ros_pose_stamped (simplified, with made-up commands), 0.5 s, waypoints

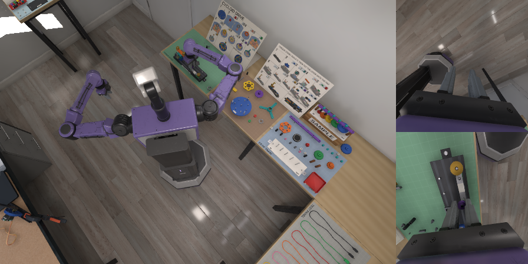R 535 -204 75, 0 0 -100, -54 84 0, 19. L 391 390 109, 0 0 -100, 98 -19 0, 31. Base. Camera -397 -141 1374, 31 -2 -95, -16 -99 -4
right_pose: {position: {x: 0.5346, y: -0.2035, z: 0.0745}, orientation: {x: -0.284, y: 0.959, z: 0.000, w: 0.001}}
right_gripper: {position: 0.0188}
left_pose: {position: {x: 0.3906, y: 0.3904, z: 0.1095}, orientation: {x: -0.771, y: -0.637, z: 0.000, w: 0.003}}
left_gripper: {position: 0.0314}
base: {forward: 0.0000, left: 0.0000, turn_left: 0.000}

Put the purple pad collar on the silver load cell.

right_pose: {position: {x: 0.5282, y: -0.2030, z: 0.0674}, orientation: {x: -0.284, y: 0.959, z: 0.000, w: 0.001}}
right_gripper: {position: 0.0097}
left_pose: {position: {x: 0.3905, y: 0.3903, z: 0.1096}, orientation: {x: -0.771, y: -0.637, z: 0.001, w: 0.003}}
left_gripper: {position: 0.0320}
